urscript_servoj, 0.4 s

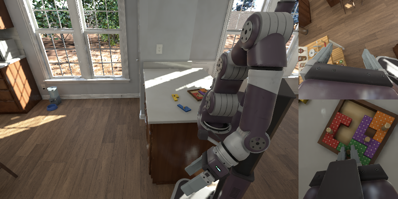R joints 94 72 13 76 -111 -38 33, 157 -644 41, 56 -9 -82, -16 -99 0, 18. L joints 112 3 26 134 82 43 -10, 102 484 308, 57 37 -73, 8 -91 -40, 94. Torso joints 929. Base. Camera 90 803 769, 37 -77 -51, -90 -44 1
servoj([1.6337, 1.2548, 0.2188, 1.3272, -1.9451, -0.6547, 0.5754]) # right
rq_move(207) # right
servoj([1.9488, 0.0584, 0.4458, 2.3348, 1.4314, 0.7418, -0.1788]) # left
rq_move(0) # left
set_torso([0.929])
set_base([0.000, 0.000, 0.0000])

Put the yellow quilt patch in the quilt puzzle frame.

servoj([1.6347, 1.2321, 0.2176, 1.3457, -1.9570, -0.6597, 0.5817]) # right
rq_move(178) # right
set_base([0.000, 0.000, 0.0001])
